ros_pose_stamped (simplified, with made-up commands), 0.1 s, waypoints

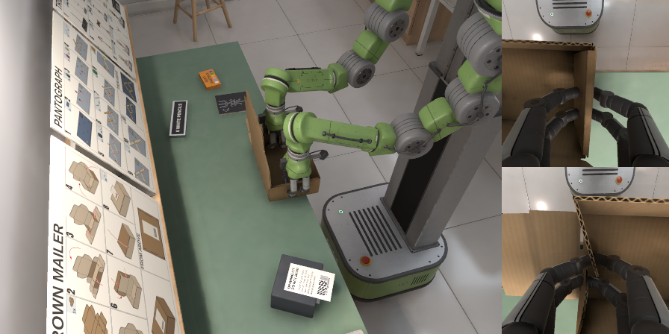R 476 -106 818, 0 0 -100, -1 100 0, 0, tips 18 4 141, 18 19 144, -18 6 140, -18 -10 143. L 482 111 843, 1 -2 -100, 4 100 -2, 13, tips 19 14 143, 18 -15 142, -18 -15 142, -18 13 143. Base. Camera 823 895 1919, -17 -63 -76, -96 27 -1
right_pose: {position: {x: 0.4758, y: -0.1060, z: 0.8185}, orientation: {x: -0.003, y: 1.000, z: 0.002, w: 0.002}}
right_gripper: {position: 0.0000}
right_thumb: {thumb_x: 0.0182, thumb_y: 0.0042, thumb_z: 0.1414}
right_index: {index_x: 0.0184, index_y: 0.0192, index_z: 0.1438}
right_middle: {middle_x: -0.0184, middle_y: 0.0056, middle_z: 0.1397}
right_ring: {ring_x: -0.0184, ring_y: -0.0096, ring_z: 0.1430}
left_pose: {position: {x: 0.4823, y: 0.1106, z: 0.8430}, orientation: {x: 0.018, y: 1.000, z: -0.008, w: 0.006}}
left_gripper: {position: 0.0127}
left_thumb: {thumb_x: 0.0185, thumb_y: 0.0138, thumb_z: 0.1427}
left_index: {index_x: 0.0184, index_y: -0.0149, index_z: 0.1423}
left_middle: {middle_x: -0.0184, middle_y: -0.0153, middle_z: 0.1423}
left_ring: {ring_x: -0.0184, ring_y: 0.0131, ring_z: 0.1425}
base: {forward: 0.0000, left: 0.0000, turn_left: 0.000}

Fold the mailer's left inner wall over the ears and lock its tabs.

right_pose: {position: {x: 0.4768, y: -0.1054, z: 0.8165}, orientation: {x: 0.001, y: 1.000, z: -0.002, w: 0.000}}
right_thumb: {thumb_x: 0.0184, thumb_y: 0.0110, thumb_z: 0.1370}
right_index: {index_x: 0.0184, index_y: 0.0115, index_z: 0.1410}
right_middle: {middle_x: -0.0184, middle_y: -0.0010, middle_z: 0.1375}
right_ring: {ring_x: -0.0184, ring_y: -0.0029, ring_z: 0.1405}
left_pose: {position: {x: 0.4821, y: 0.1161, z: 0.8272}, orientation: {x: 0.016, y: 1.000, z: 0.000, w: -0.001}}
left_gripper: {position: 0.0000}
left_thumb: {thumb_x: 0.0185, thumb_y: -0.0029, thumb_z: 0.1348}
left_index: {index_x: 0.0184, index_y: 0.0121, index_z: 0.1293}
left_middle: {middle_x: -0.0184, middle_y: 0.0117, middle_z: 0.1293}
left_ring: {ring_x: -0.0184, ring_y: -0.0146, ring_z: 0.1286}
base: {forward: -0.0004, left: 0.0001, turn_left: 0.000}
